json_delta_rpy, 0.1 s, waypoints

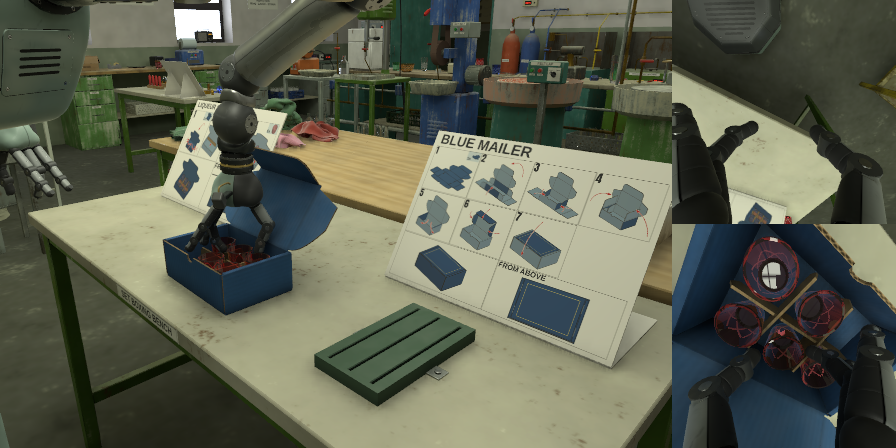R 400 -181 847, 0 4 -100, -15 99 4, 52, tips 0 -37 145, 23 89 140, 0 33 146, -23 78 145. L 387 291 927, 1 -1 -100, 9 100 -1, 59, tips 0 39 144, 23 -101 131, 0 -38 146, -23 -99 132. Base. Camera -444 -615 1220, 91 26 -33, 28 -96 -1

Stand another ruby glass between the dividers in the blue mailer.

{"right": {"position": {"x": -0.9, "y": 0.5, "z": 13.3}, "rotation": {"roll": 0.0, "pitch": 0.0, "yaw": 0.1}, "grip": 0.42, "thumb": {"thumb_x": 0.0, "thumb_y": -1.9, "thumb_z": 0.1}, "index": {"index_x": 0.0, "index_y": 0.8, "index_z": -0.7}, "middle": {"middle_x": 0.0, "middle_y": -0.2, "middle_z": 0.0}}, "left": {"position": {"x": 10.5, "y": 18.5, "z": 4.7}, "rotation": {"roll": -0.6, "pitch": -0.4, "yaw": -6.7}, "grip": 0.48, "thumb": {"thumb_x": 0.0, "thumb_y": 0.5, "thumb_z": 0.0}, "index": {"index_x": 0.0, "index_y": -1.4, "index_z": -1.0}, "middle": {"middle_x": 0.0, "middle_y": -0.3, "middle_z": 0.0}, "ring": {"ring_x": 0.0, "ring_y": -3.0, "ring_z": -2.9}}, "base": {"forward": 0.1, "left": -0.3, "turn_left": 0.1}}
